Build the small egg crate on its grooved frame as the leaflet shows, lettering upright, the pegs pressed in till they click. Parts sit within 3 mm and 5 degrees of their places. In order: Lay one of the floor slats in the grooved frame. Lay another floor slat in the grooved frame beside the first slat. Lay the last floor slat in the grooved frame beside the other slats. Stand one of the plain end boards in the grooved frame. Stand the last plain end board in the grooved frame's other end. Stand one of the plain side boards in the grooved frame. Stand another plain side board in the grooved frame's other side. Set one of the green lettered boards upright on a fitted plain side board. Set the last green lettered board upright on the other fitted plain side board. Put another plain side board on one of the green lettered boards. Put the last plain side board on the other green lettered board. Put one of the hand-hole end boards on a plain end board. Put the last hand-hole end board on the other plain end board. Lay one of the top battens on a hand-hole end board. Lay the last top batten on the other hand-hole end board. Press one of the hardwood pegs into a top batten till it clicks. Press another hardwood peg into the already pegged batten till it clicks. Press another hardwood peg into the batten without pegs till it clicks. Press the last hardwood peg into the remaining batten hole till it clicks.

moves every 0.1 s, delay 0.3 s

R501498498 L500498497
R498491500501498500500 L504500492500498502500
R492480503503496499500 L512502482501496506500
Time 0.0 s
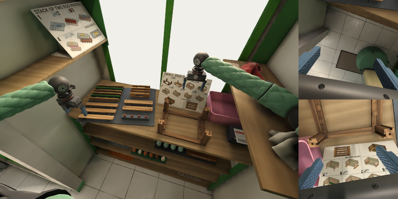C544 R579639416500600500402500520110e651591311 L393649369500600500598500480110e316587268 E511543

R486469504506493499500 L518504472502494508500
R482461503507491498500 L522505465504492508500
R479459499508489497500 L521505462505490506500
R475457497508488496500e490480514 L519503462505490504500
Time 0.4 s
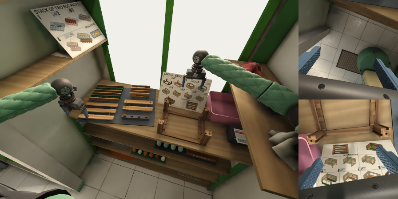C544 R577634417501600503401501515110e650589312 L397650364495600500599505484110e316587268 E511543

R473459493508488495500e490479514 L514502467505491502500
R472461490508487495500 L511501473505492501500
R472466485508487495500 L507500482503495500500
R473469482507487494500 L503499492501498500500
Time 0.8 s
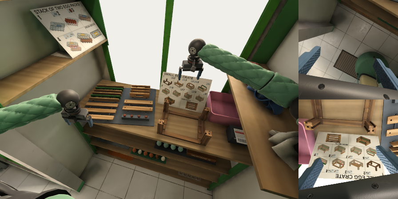C544 R567616418505599515400505499110e649582315 L405652350486599506599514499110e315587266 E511543

R474474478507487493500
R474477474507487493500
R475481470507486494500e494488506
R475484467506486493500e496488505
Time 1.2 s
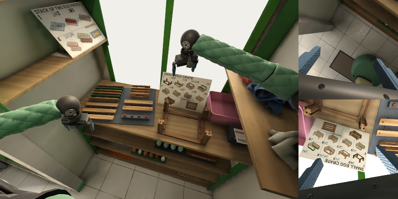C544 R556603413509596526402514483110e648574319 L408653344485598509599514505110e315587264 E511543

R478488464506487493500e496492504
R479491461506487493500e495495504
R481494461505487493500e497496503
R484498463504488494500e496497503
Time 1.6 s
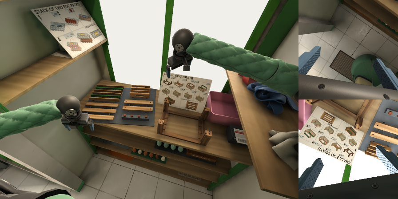C544 R543595399513591540411528464110e647568320 L408653344485599509599514505110e315587264 E511543

R488500468504491495500e498498502
R492500472503493496500e498498502
R496499482501495498500
R499499492
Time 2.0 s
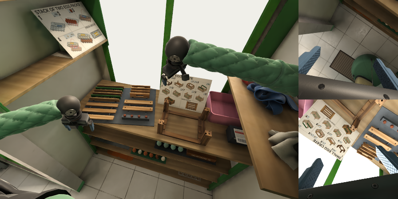C544 R535594383513586549423540451110e647566320 L408653344485599509599514505110e315587264 E511543

hold
R501499498500500500500
R501499498
B499501501
